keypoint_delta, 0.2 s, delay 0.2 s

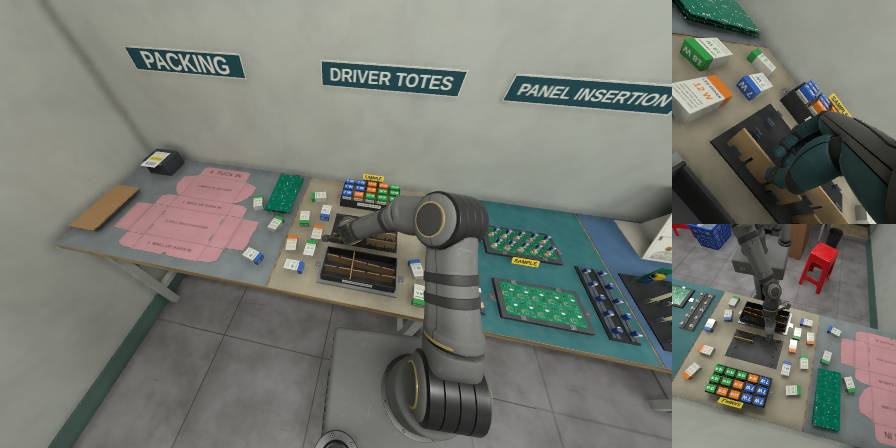R 41 702 513, 2 100 8, 7 -8 99, 13, tips 12 27 104, 17 52 105, 2 52 105. Base. Camera 752, 0 78 62, 100 0 0

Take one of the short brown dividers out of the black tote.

R509467464510500492475501495t500500500i500500500m501500500
